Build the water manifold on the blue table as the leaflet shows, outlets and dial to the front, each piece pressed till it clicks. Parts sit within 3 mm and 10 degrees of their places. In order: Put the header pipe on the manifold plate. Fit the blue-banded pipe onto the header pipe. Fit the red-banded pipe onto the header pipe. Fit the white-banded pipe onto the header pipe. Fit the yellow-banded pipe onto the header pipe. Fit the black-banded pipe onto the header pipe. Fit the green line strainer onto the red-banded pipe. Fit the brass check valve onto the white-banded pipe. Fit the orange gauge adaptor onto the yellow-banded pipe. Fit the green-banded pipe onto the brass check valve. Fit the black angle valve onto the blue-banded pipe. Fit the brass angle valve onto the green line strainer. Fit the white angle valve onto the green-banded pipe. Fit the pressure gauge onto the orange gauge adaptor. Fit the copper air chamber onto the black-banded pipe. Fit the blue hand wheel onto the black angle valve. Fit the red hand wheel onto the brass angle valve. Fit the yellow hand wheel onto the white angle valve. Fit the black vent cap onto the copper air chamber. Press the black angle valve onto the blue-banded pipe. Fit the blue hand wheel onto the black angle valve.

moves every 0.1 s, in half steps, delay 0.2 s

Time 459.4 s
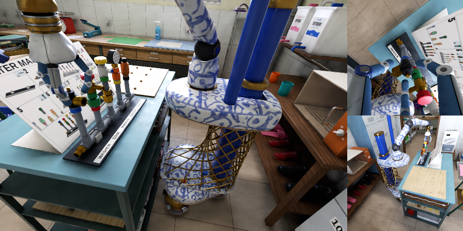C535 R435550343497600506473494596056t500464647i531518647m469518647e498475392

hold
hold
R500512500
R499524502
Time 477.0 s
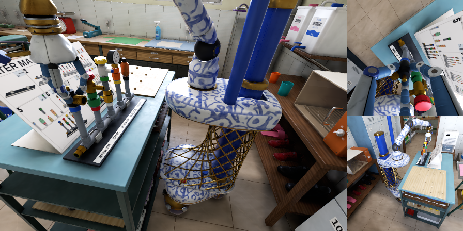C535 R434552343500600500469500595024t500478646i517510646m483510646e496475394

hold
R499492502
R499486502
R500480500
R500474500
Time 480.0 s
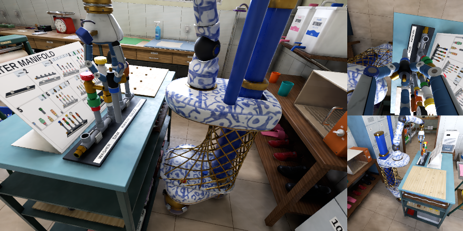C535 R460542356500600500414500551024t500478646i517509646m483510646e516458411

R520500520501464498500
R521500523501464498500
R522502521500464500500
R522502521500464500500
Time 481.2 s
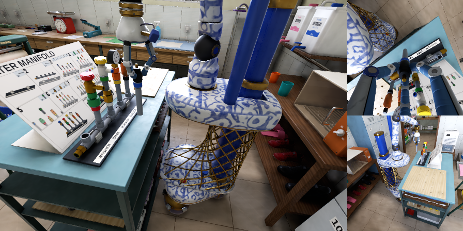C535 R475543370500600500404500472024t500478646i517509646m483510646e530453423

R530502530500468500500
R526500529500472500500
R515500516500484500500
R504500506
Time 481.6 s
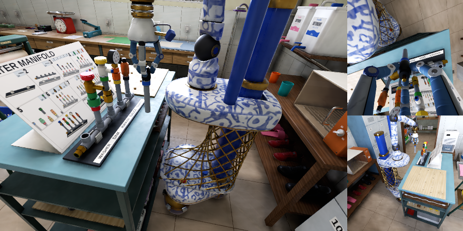C535 R481544376500600500415500448024t500478646i517509646m483510646e536452428

R500500500503500499500
hold
hold
B499500500
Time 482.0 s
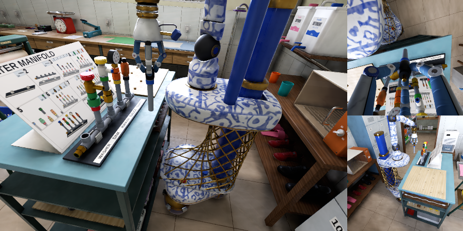C535 R483544378500600500419500442024t500478646i517509646m483510646e539451429

B491500500
B477500500
B461500500
B451500500
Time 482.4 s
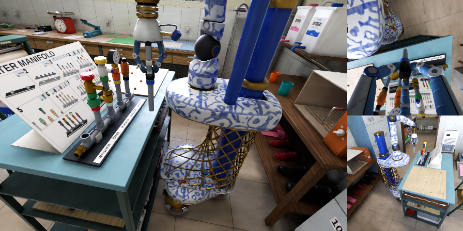C535 R484544378501600501419501442024t500478646i517509646m483510646e540451429

B448500499
B452500499
B461500500
B475500500
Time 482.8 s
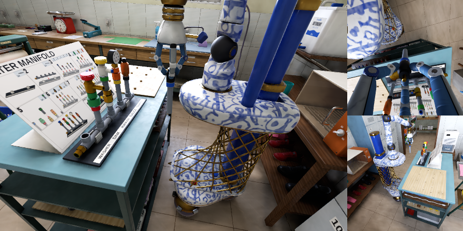C535 R504544375500600501419501442024t500478646i517509646m483510646e559451426

hold
B500500495
B501500489
B500500482
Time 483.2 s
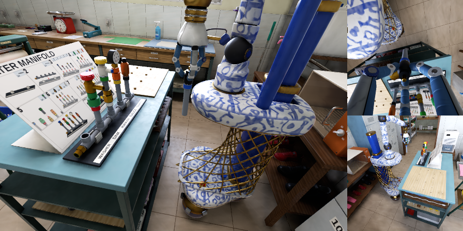C535 R516544373500600501419500442024t500478646i517509646m483510646e570451424

B500500476
B500500469
B500500462
R502498501 B500500456
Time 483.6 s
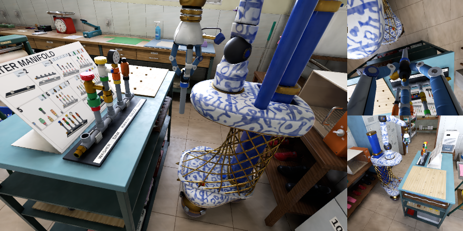C535 R512544377500600501416501446024t500478646i517509646m483510646e570451425

B500500450
B500500444
B500500440
B500500435
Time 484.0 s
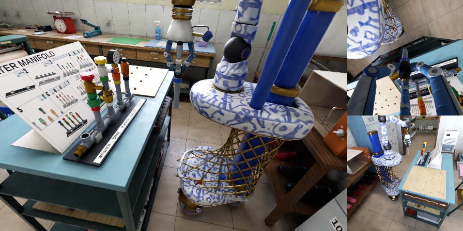C535 R507544387500600501410501457024t500478646i517509646m483510646e570451427

B500500431
B500500428
B500500424
B500500421
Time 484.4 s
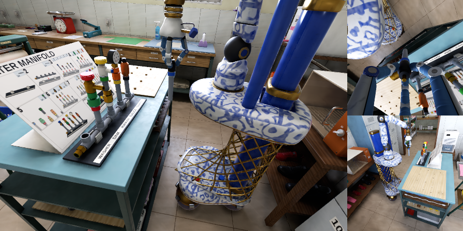C535 R501544403501600500403501476024t500478646i517509646m483510646e571451430

B500500420
B500500418
B500500416
Rt500521489i477485484m523484484 B500500416
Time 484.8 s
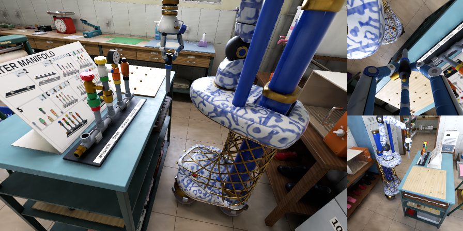C535 R498544424501600500400501499024t500478646i517509646m483510646e573451434

B500500415
B500500417
B500500418
B500500419
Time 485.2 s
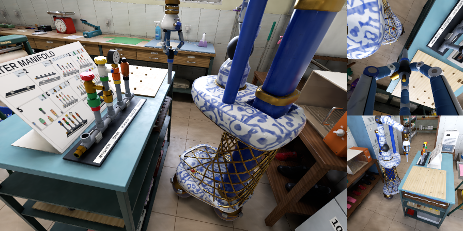C535 R501544447501600500403501525024t500478646i517509646m483509646e575451437

B500500422
B500500424
B500500426
B500500431
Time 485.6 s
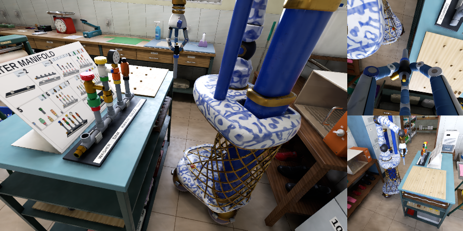C535 R509544467501600500412501548024t500478646i517509646m483509646e579451440

B500500436
B500500440
B500500444
B500500450
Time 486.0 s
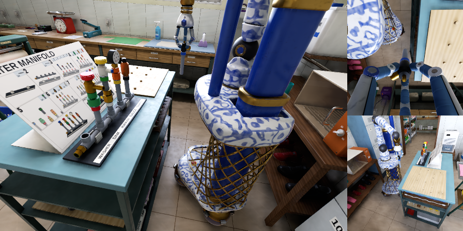C535 R519544482501600500424501565024t500478646i517509646m483509646e582451441

B500500457
B500500463
B500500469
B500500475
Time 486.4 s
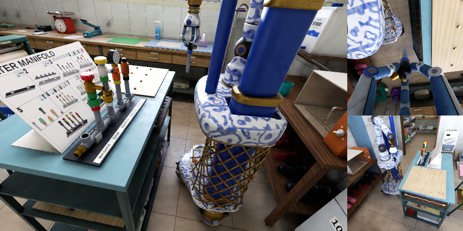C535 R529544492501600500435501576024t500478646i517509646m483509646e585451442

B500500482
B500500489
hold
hold
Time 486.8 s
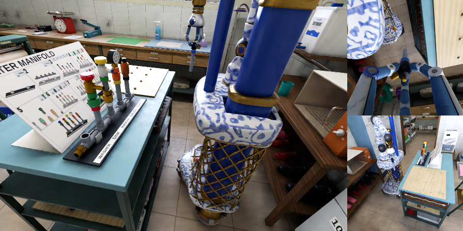C535 R534544496501600500441501581024t500478646i517509646m483509646e586451442

hold
R500502500
R500514500e500514500
R500528500e501532498
R500540500e501542498
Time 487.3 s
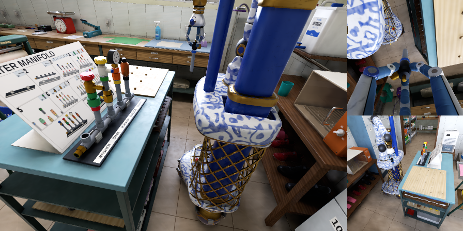C535 R535544497501600500442501581024t500478646i517509646m483509646e586451442

R500550500e499544502
R500552500i478484485m524485484e499542504
R500546500e499542502
R500538500e501542498
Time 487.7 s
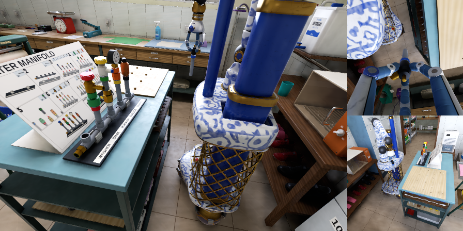C535 R535553497501600500442501581024t500478646i517509646m483509646e586459442

R500540500e501542498
R502542501e500542500
R503540499e501542498
R501536498e501542498
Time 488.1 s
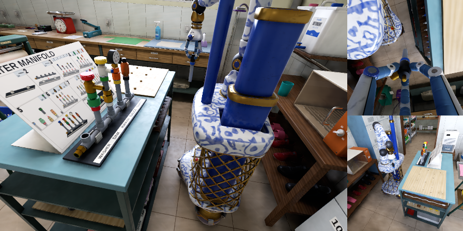C535 R535563497501600500442501581024t500478646i517509646m483510646e585469442

R500528500e503540497
R500516500e503528497
R500504500
hold
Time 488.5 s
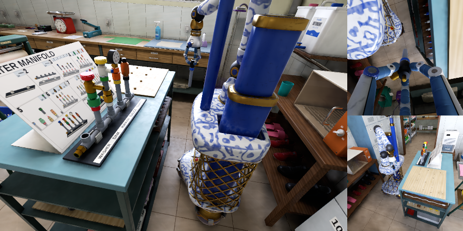C535 R535571497501600500442501581024t500478646i517509646m483510646e586478442

hold
hold
R503502503
R517508517
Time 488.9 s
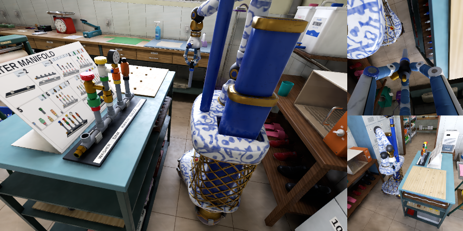C535 R535572497501600500442501581024t500478646i517509646m483510646e586479442

R535514532
R553520547
R563524555
R568528559
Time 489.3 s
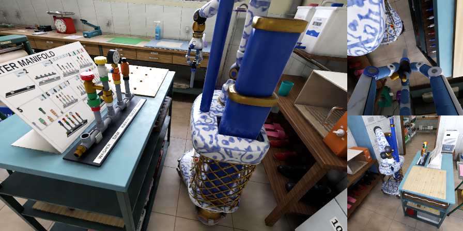C535 R540574502500600500442501581024t500478646i517509646m483510646e586479443

R566528558
R565532556500500500500
R565538556497500501500
R562546551493498502500
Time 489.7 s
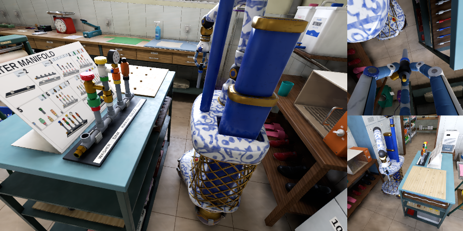C535 R555580514500600499442501581024t500478646i517509646m483510646e585479449

R563554544489496502500
R558562538485496505500
R553570530483496506500
R546576521481496506500i477485485m523484484
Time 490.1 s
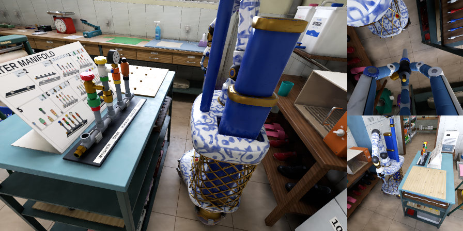C535 R568591525498600492440506580024t500478646i517509646m483510646e583482462

R544582514481496506500
R538586507480496508500
R533586502478494507500
R527586495478494507500
